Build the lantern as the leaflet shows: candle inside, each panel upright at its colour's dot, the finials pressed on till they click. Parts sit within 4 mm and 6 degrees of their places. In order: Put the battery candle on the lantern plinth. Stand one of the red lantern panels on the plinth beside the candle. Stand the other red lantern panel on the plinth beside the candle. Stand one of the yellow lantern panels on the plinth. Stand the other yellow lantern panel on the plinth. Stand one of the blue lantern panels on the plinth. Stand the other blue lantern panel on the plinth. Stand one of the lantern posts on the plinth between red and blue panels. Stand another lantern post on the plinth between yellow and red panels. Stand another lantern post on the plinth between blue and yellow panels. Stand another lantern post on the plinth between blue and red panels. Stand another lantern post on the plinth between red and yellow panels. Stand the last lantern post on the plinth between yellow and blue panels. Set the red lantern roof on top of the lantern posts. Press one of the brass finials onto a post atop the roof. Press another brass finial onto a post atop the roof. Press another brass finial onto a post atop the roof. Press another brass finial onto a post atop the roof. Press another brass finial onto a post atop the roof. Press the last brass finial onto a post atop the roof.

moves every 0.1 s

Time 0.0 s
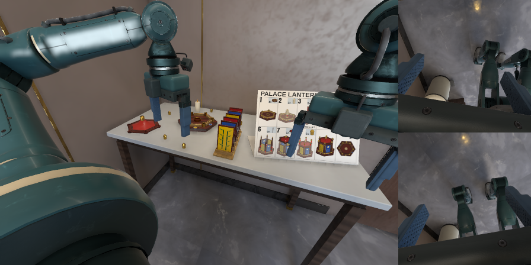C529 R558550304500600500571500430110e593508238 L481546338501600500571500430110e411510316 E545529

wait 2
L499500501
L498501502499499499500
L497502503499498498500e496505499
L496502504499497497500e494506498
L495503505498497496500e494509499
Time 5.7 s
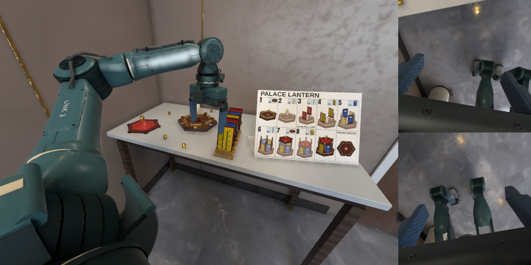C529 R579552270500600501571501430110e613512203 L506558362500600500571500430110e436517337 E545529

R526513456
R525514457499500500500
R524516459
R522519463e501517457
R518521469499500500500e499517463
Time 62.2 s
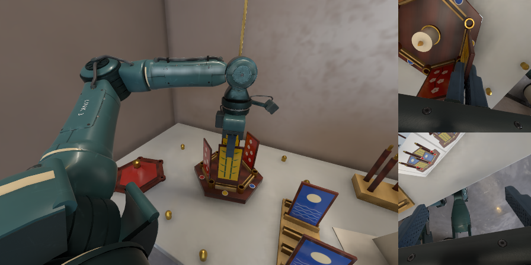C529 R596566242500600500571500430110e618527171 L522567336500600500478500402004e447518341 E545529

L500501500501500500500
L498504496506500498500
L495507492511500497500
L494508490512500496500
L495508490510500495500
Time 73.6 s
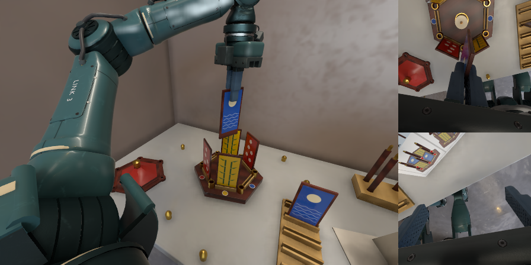C529 R596567242500600500571500430110e618527171 L520531351500600499555499416004e452502334 E545529

L480503546500482500500e494507503
L482512542500484500500e495509505
L486527532501490500500e492514507
L491539520501495500500e488518507
L496548509e487520508
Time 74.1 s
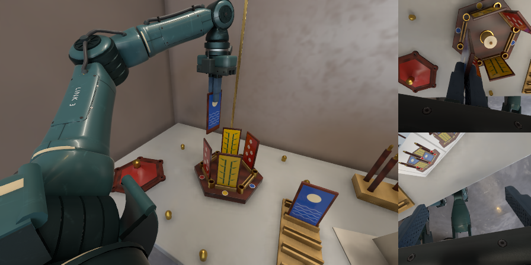C529 R596566242500600500571500430110e618527171 L511541370500600499573499432004e448509337 E545529

L499550502e487519507
L500549500e489518506
L501544500e492515504
L501533500e495512503
L500521499
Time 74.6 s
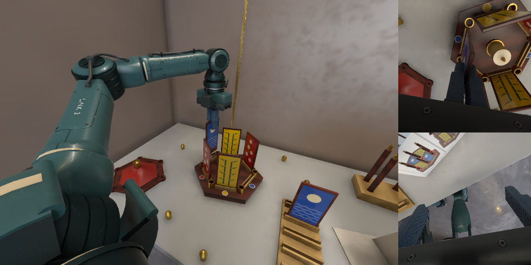C529 R596567242500600500571500430110e618527171 L511565371500600499573499432004e443517340 E545529

L500509499
L500502500
L500500500
hold
L499500500499500499500
L495503502497499495500
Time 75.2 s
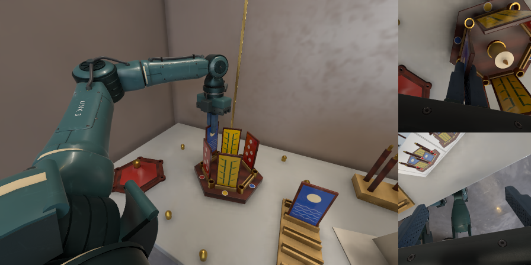C529 R596566242500600500571500430110e618527171 L511567370501600499573499432004e442519340 E545529

L491506505494499491500
L490508506493500490500
L491507505494500490500
L495505503496500494500
L498504501
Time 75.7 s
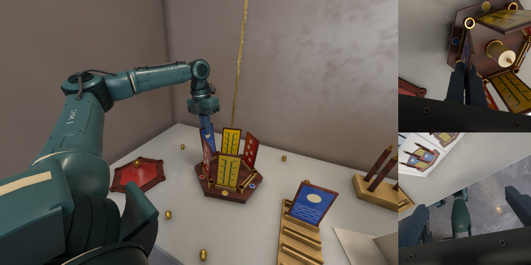C529 R596566242500600500571500430110e618527171 L507571373517598489572480434004e434526340 E545529

L499502501
L499502501
L500502501502500502500
L502502500503500505500
L507504496505500508500
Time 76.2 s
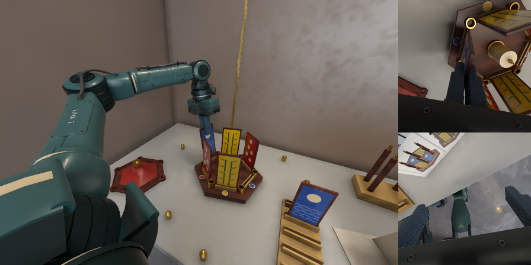C529 R596566242500600500571500430110e618527171 L507571373514599490573483433004e436525340 E545529

L510505494507500510500
L507503496505500508500
hold
L500500500
hold
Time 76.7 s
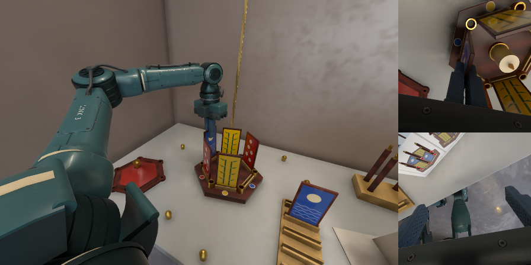C529 R596566242500600500571500430110e618527171 L510573371504600496574494433004e440522341 E545529

hold
L502503498502500503500
L504506497503500504500
L504506498502500503500e508495501
L502504499500500501510
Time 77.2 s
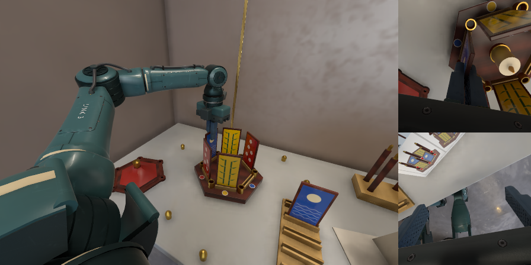C529 R596566242500600500571500430110e618527171 L511574371500600499574499433004e442521341 E545529

L500503500500500500508
hold
hold
L500499500
L500494500
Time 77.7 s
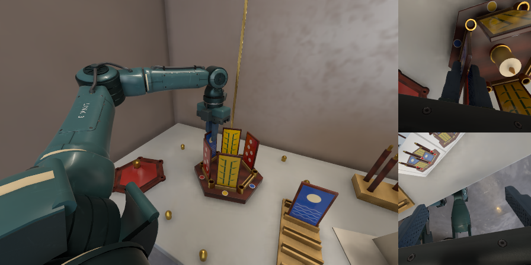C529 R596566242500600500571500430110e618527171 L511575370500600499574500433012e443521341 E545529

L500488500
L501479500
L502472499500501500516
L508471492500503500500
L516475483500507500500e512485497
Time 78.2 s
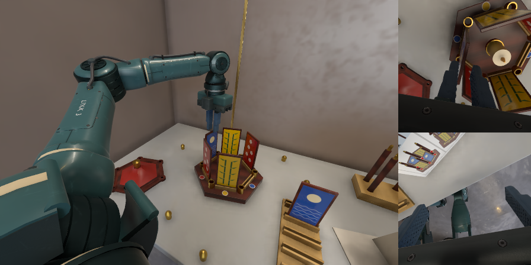C529 R596566242500600500571500430110e618527171 L513564369500600499572499431023e444518340 E545529

L525482474500513501500e518484497
L532489467500519501500e523487499
L535495463500523500500e525489499
L536497463500525500500e527490499
L536498463499526500500e529491498
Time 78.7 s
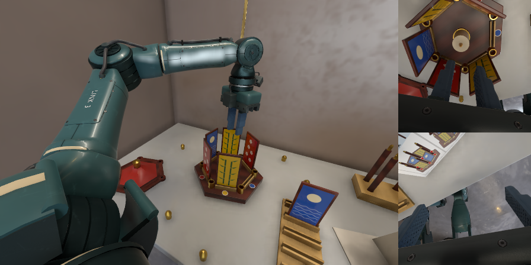C529 R596566242500600500571500430110e618527171 L529558352499600500544500410028e457510339 E545529

L536500463499527499500e531492497
L536500463500527499500
L536499463500527499500
L536500463500527500500
L536501463500527500500e538496491
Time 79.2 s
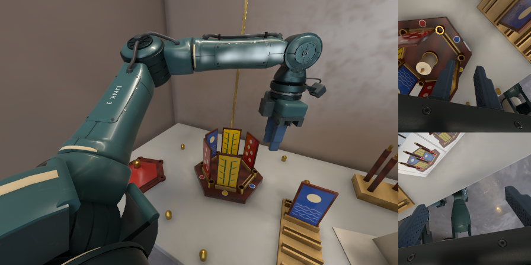C529 R596566242500600500571500430110e618527171 L549558332499600500494500400028e475507337 E545529

L536502463499525500500e538496488
L535504464499523499500e537499487
L533509467500520499500
L528512472500516499500
L518514481500509500500
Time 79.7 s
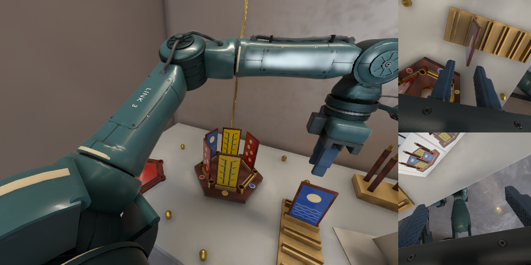C529 R596566242500600500571500430110e618527171 L567561313500600500455500411028e494508331 E545529

L509514491500503500500
L503509497
hold
L500500500
hold
L500501500
